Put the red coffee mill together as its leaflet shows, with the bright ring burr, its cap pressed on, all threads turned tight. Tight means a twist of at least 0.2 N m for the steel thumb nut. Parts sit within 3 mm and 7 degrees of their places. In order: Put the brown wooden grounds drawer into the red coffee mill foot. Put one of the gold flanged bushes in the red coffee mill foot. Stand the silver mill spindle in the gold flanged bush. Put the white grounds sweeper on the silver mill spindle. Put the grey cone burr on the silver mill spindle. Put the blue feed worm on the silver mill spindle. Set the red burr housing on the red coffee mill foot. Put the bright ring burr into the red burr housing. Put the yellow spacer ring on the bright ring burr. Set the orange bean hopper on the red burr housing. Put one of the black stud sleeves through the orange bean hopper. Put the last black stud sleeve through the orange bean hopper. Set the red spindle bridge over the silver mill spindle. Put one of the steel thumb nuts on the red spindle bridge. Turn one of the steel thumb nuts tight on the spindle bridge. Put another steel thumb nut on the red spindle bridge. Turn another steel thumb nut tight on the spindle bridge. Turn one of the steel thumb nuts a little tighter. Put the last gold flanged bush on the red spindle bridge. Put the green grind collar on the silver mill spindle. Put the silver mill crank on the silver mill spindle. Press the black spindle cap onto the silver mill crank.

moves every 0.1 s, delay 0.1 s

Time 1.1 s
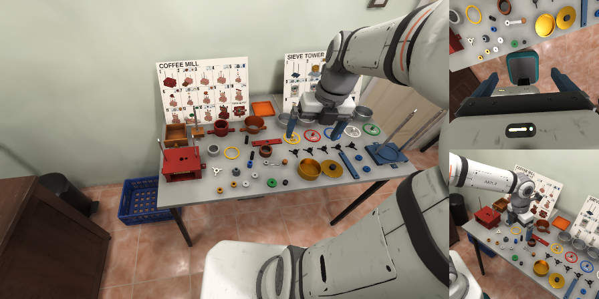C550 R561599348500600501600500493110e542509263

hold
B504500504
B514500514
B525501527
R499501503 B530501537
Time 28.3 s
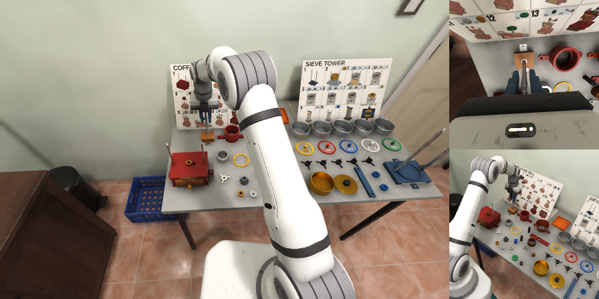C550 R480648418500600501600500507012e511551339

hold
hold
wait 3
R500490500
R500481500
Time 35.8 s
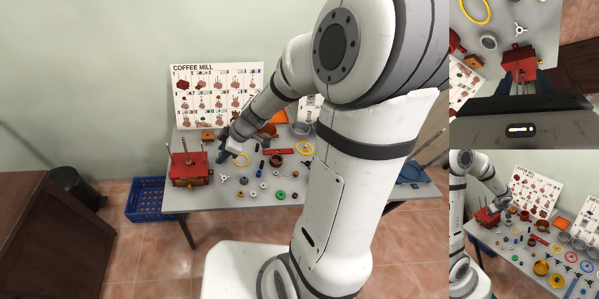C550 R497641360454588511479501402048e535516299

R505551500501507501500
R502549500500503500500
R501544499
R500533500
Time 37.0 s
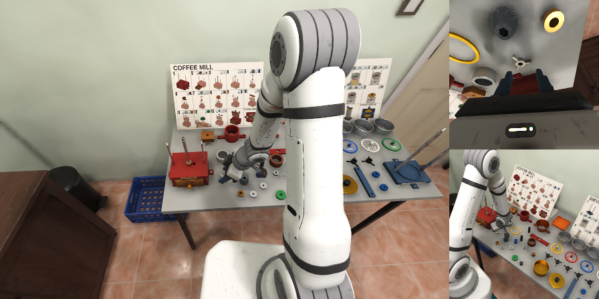C550 R499671361454587515472501404048e530531325

R499517501
R500511499
hold
hold
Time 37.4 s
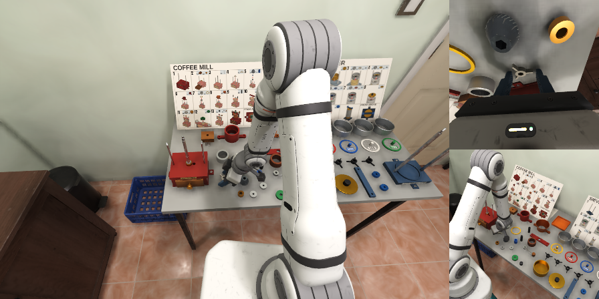C550 R498675361454587515472501404048e529535329

hold
R500500500500500500477
hold
hold
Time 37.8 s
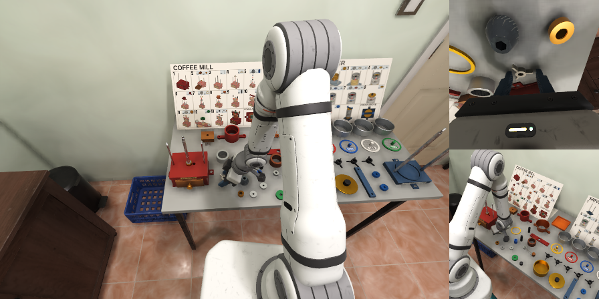C550 R498675361454587515472501404042e529535329

hold
hold
hold
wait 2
R498491500500497500500
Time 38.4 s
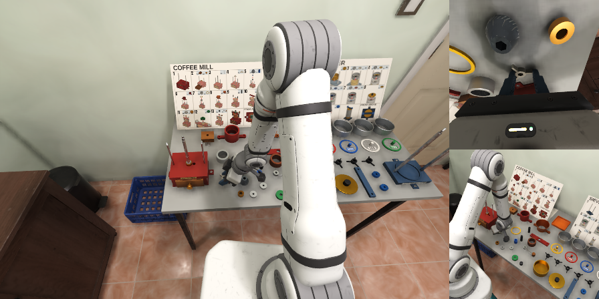C550 R498675361454587515472501404035e529535329

R496481500500493500500
R493467500500489500500
R491457500500486501500
R488448500500484501500
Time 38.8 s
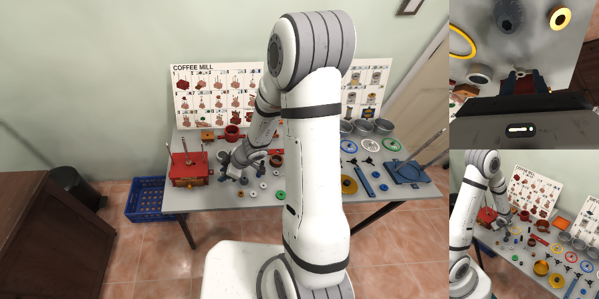C550 R495661361451587507488502401035e531527320

R488445499500482500500
R488444500500481500500
R489444499500481500500
R490444499499482500500
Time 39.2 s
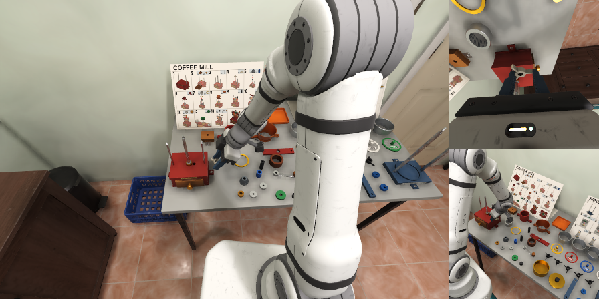C550 R491638360452587495514502401035e532518305

R489444499500481500500
R486445500500476500500
R482447500500470500500
R477458500499461500500
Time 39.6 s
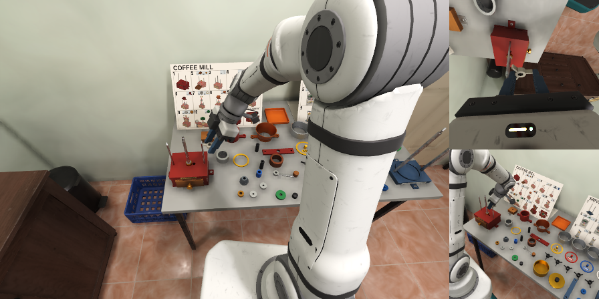C550 R485616360457588479547502412035e532515297

R473471500499454501500
R472489501499449501500
R473500501499449501500
R475508501500452500500
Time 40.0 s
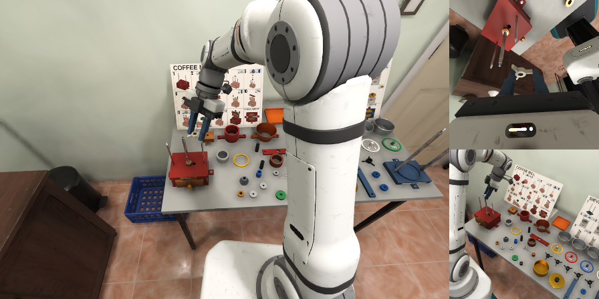C550 R476611360477588458589501455035e522521308

R478509502500457500500
R483508502500467500500
R489505502500478500500
R495503501500489501500
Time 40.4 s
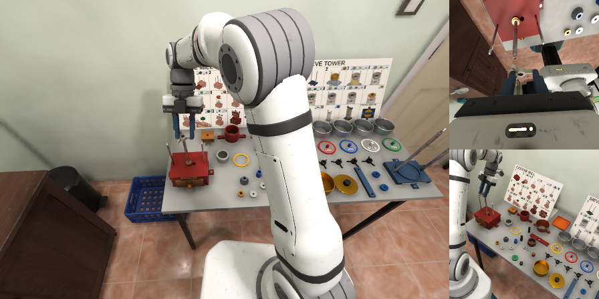C550 R468615361501588452600501504035e512528314

R498501500500495501500
hold
hold
hold
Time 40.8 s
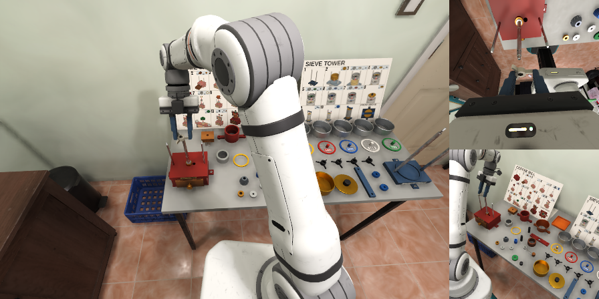C550 R468615361501588452600502506035e511529315

hold
R500501505
R499502510
R499503514
R499504514
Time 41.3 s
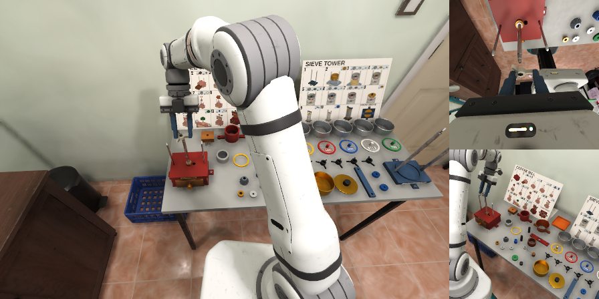C550 R468616365501588452600501506035e510531317

R500508509
R500513504
R500516500
R500517499
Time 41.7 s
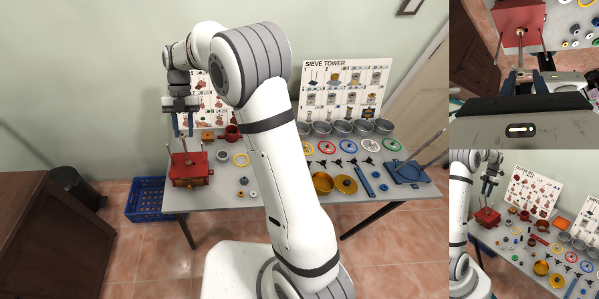C550 R468620366501588452600502506035e509533320

R500520500
R500525500
R500534500
R501540499
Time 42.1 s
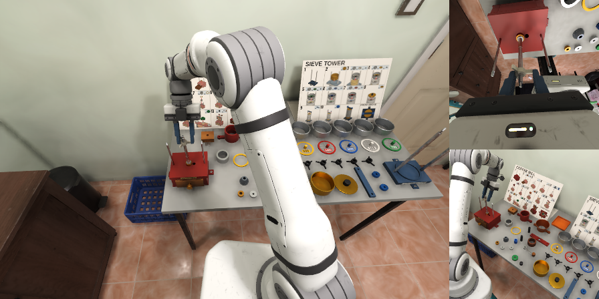C550 R468630366501588452600501506035e507536323

R501538500
R501531500
R500521500
R500514500
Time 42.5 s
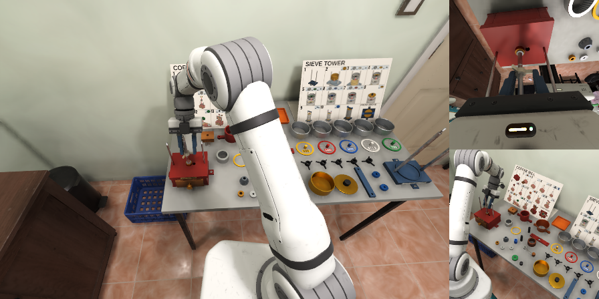C550 R468643366501588452600502506035e505541327

R500509500
R500508500
hold
R500502499
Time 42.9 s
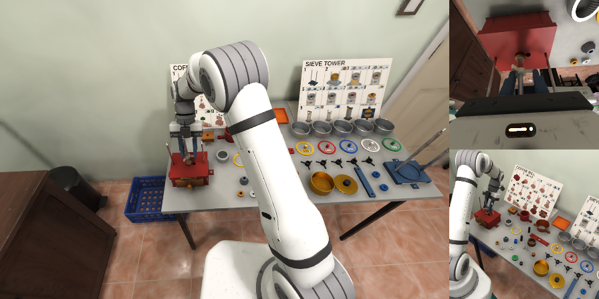C550 R468647367501588452600502506035e504543328

hold
hold
hold
R500505500
R500511500
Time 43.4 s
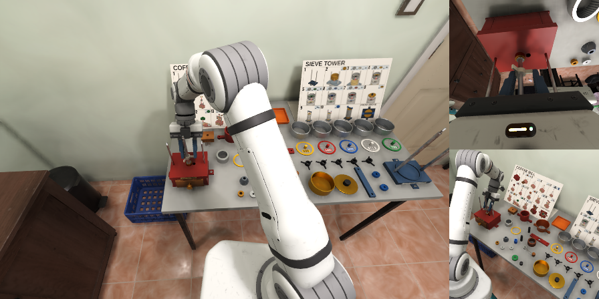C550 R468647367501588453600502506035e504543329

R500516500
R500516500
R500512500
R500508500
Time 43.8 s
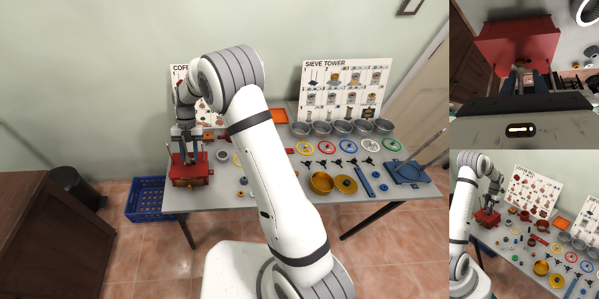C550 R468653367501588452600502506035e503546331

hold
hold
hold
R500501500500500499511
hold
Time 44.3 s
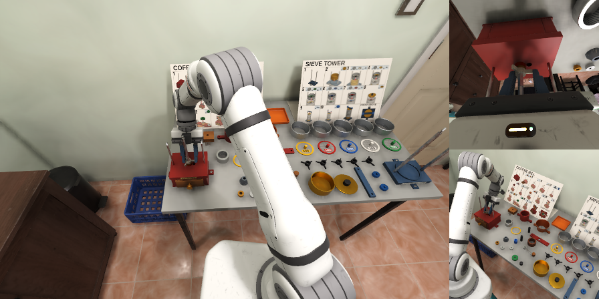C550 R468654367502588452600501506035e503546331

hold
hold
hold
hold
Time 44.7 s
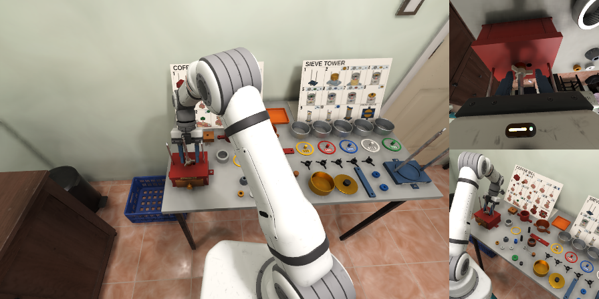C550 R468654367502588452600501506046e502546331

R500490499
R500479499
R500464500
R500454500
R500446500
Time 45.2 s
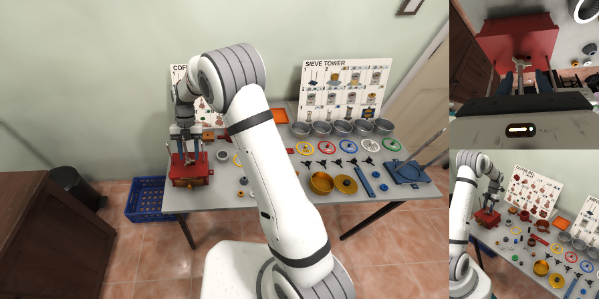C550 R468642366502588453600501506046e505541327

R501443500
R504443499
R509449498499501500506
R518463496
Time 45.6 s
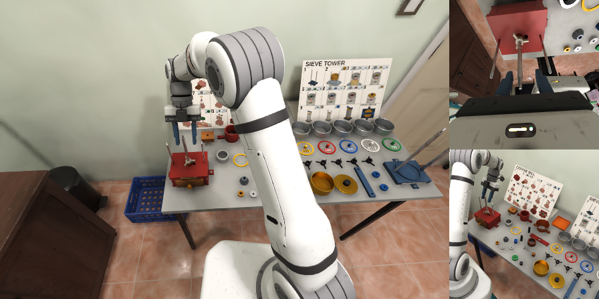C550 R469620366502588453600501505046e510532320

R528480494500502500500
R538501492500502500500
R545516491500503500500
R549528491500503500500
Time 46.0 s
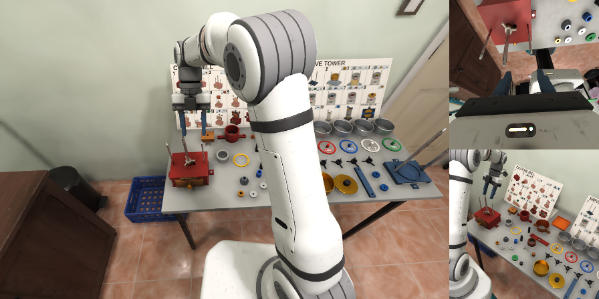C550 R483618363500588453600501502052e518527315

R549531491500503500500
R549532490500503500500
R548533491500503499500
R546536492500503499500
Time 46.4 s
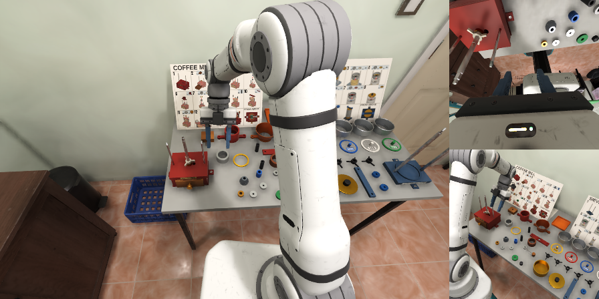C550 R501629360498588453600502498052e526525316

R542539492500503499500
R535544493
R527547495500501500500
R518548497500501500500
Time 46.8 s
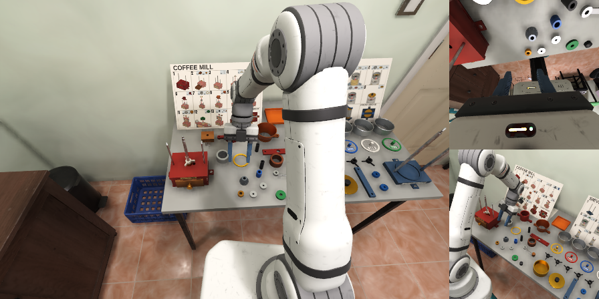C550 R516646357497588452600501495052e530529323

R511546498
R505536498
R501525499
R500513500
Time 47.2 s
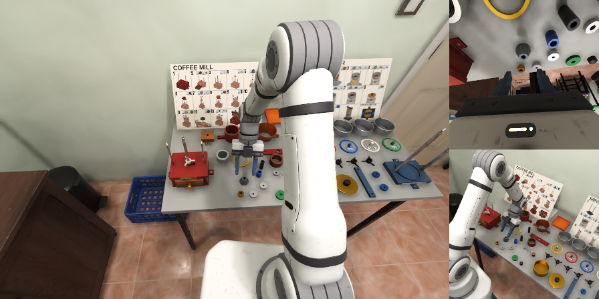C550 R521663357496588452600501494052e531537332

R500506500
hold
hold
hold
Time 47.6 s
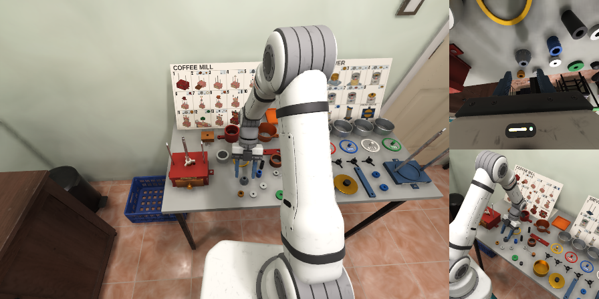C550 R520665357496588452600501494052e530538333

R500505500
R500512500500501500500
R500518500500502500500
R500520500
R500518500
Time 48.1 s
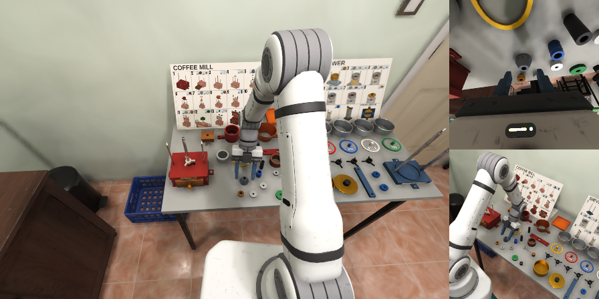C550 R520670357496588452600501492052e530541336

R500514500500501499500
R500508500
hold
hold
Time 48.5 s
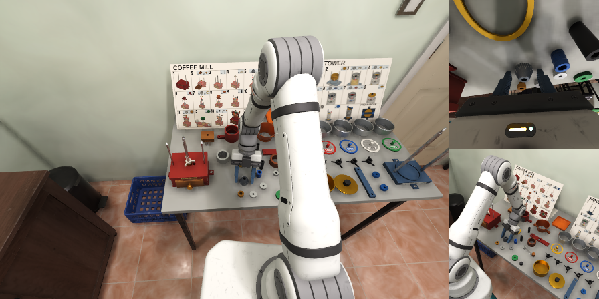C550 R520675357496588452600500491052e530544339

R500500500501500500475
hold
hold
hold
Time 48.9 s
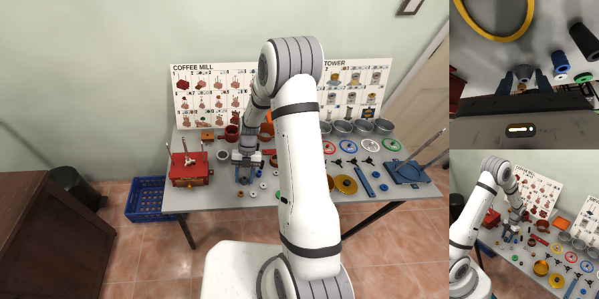C550 R520675357496588453600500491036e530544339

hold
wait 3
R497491500
R493481500500499501500
R488467500
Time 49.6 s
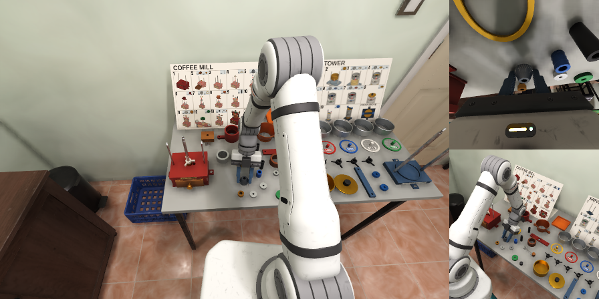C550 R519672357496588453600500491036e529542337

R484457500500499500500
R481449501500499500500
R479446501499498500500
R478446501499498500500
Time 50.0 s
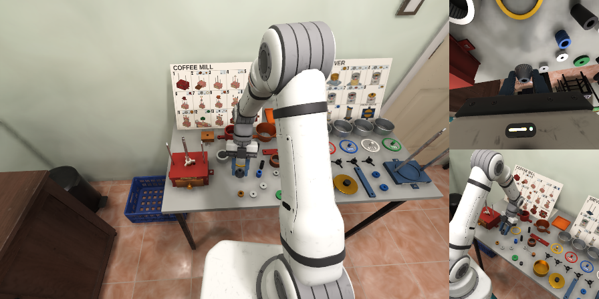C550 R513656357496588454600501493036e527532326

R477447501499498500500
R473448501500498500500
R468451501500498500500
R462456501500497500500
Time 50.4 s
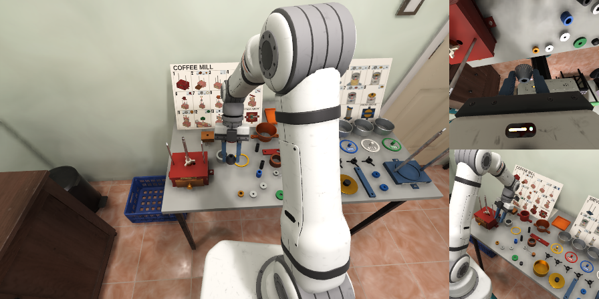C550 R503635357498588453600500496036e525525315

R458461502500497500500
R453467502500496500500
R450474502500496500500
R449482502499497500500
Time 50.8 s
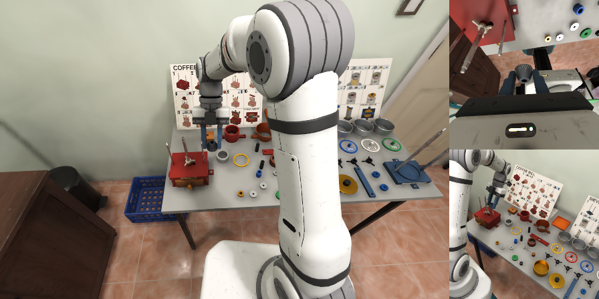C550 R486619358501589453600500501036e518524311

R453488502499497501500
R464493502500497501500
R476496501
R488499500
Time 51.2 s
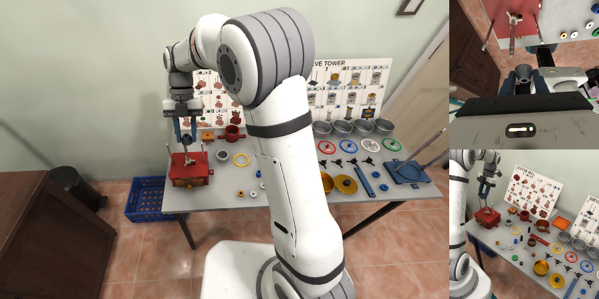C550 R469615358503588453600500506036e511528313

R495500500
hold
R500499500
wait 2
R500500507
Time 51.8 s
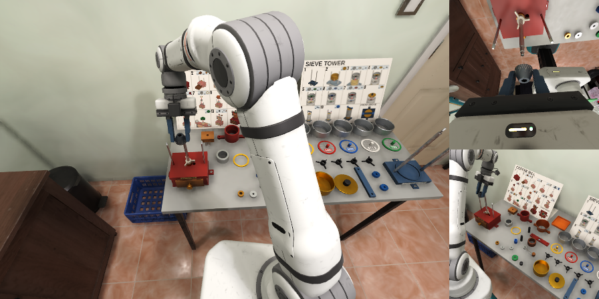C550 R466615358502588453600501506036e510528313

R500501514500499500500
R499503519
R499505518
R499508511
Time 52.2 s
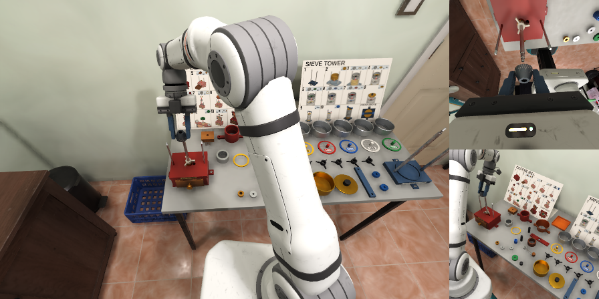C550 R466616364503588453600500506036e509532318

R500513505
R500516500
R500517499
R500520500
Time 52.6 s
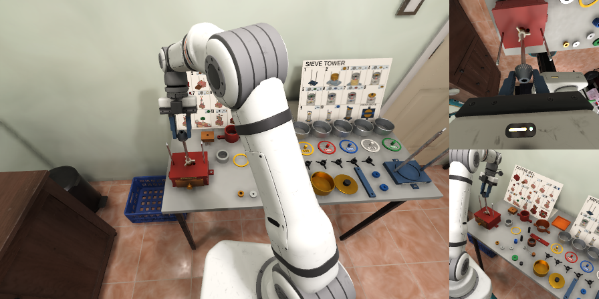C550 R466622366503588453600500506036e508534320

R500524500
R500533500
R501539499
R501538500
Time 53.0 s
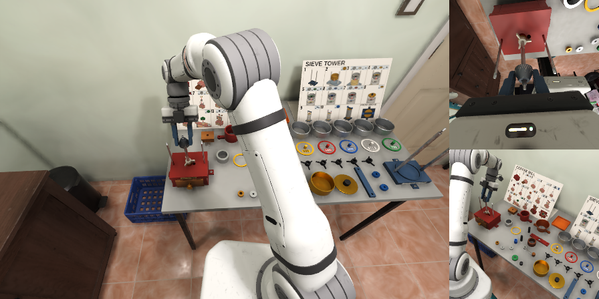C550 R466632366503588453600500506036e505538324

R500531500
R500521500
R500513500
R500509500
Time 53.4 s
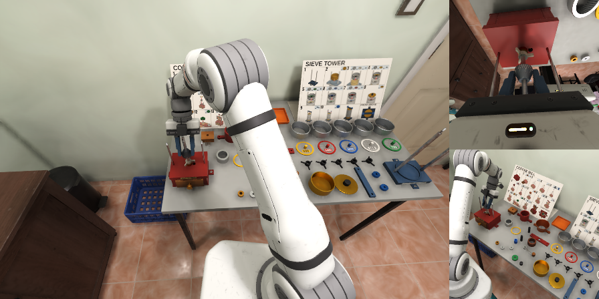C550 R466644366503588453600500506036e503542327

R500508500
hold
hold
hold
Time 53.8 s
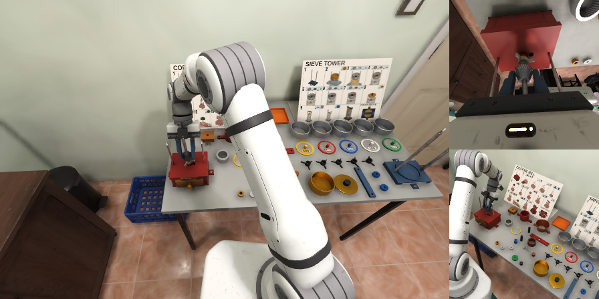C550 R466647366503588453600500506036e503543328

hold
hold
R500506500
R500512500
R500514500
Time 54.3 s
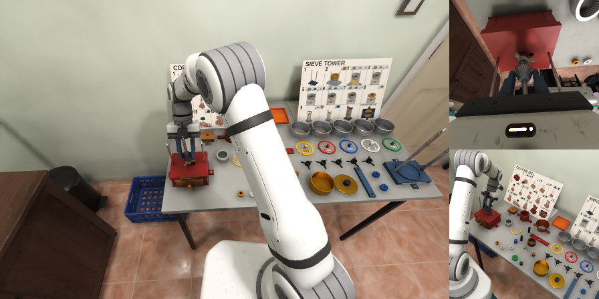C550 R466648366503588453600500506036e502544329

R500510500
R501505499
hold
hold
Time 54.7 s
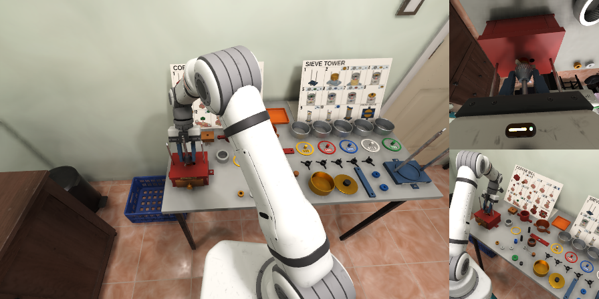C550 R466652366502588453600501506036e502545330

R500501500500500500512
hold
hold
hold
hold
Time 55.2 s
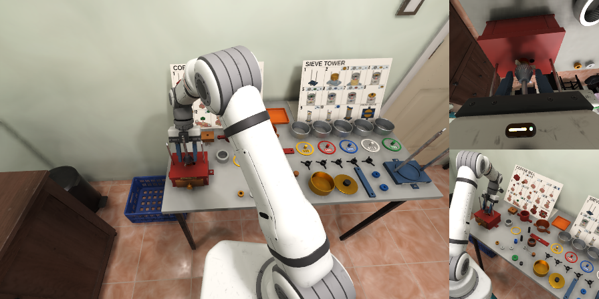C550 R466652366502588453600501506048e502545330

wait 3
R500491502
R500482505
R500469510
R502460513
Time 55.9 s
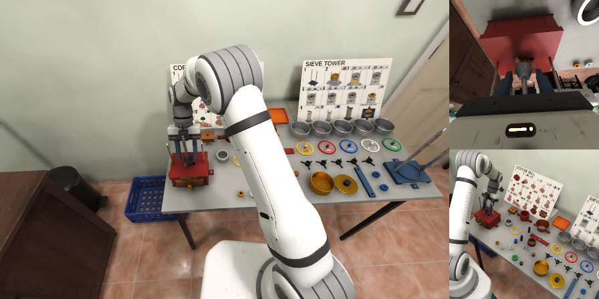C550 R466645368502588453600501506048e503543329

R507453515
R515452515499500500487
R526459511
R536469507
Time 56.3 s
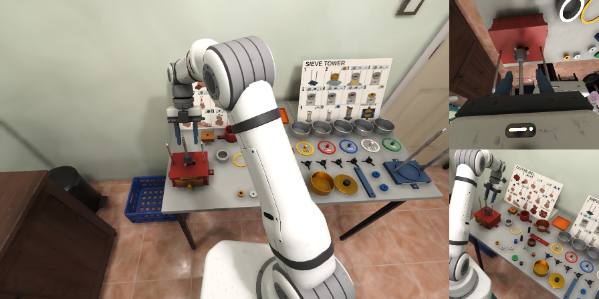C550 R470629373502588453600501506048e509538326

R546484500
R552497496
R554509493
R553515491
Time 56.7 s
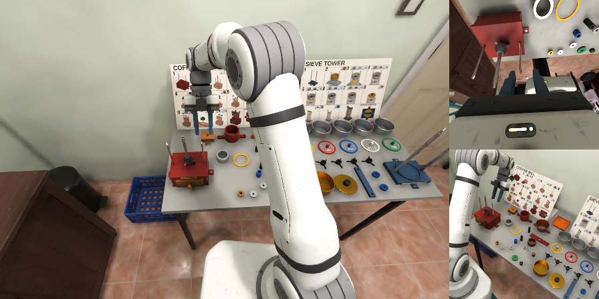C550 R491624373502588453600501506035e519532323

R552518489
R552519489
R552519489
R552520489
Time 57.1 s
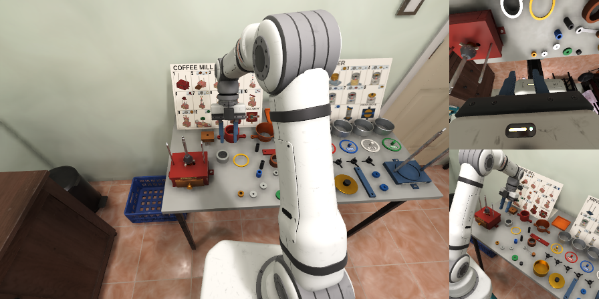C550 R510631369502588453600501506035e528529322

R549524490
R545530490
R537537492
R529542494
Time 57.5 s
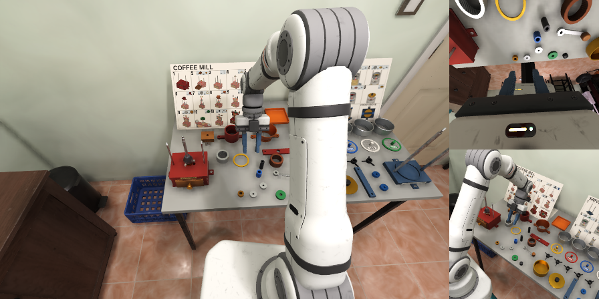C550 R529642365502588453600501506035e535530325

R519543496
R512542497
R505533499
R502523500
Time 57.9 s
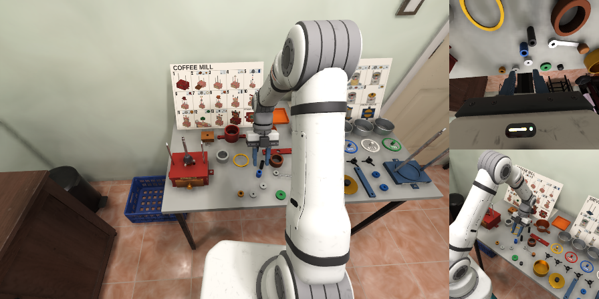C550 R536661364503588452600500506035e538538334

R500512500
R500505500
hold
hold
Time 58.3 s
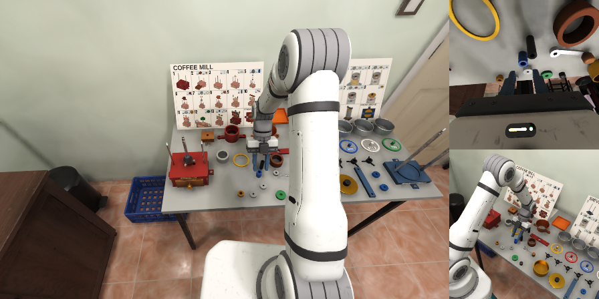C550 R536664364503588453600500506035e538539335

hold
R500509500
R500518499
R499522500
R499518500
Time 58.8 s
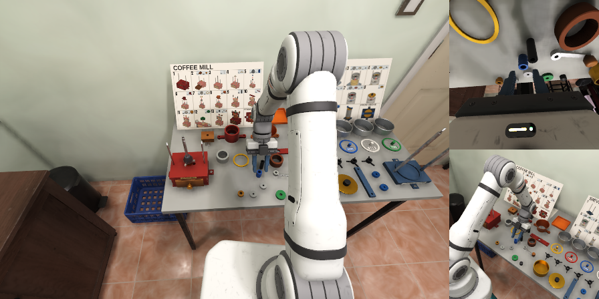C550 R536668364503588453600500506035e537543338

R500511500
hold
R500501500
R500500500500500500475
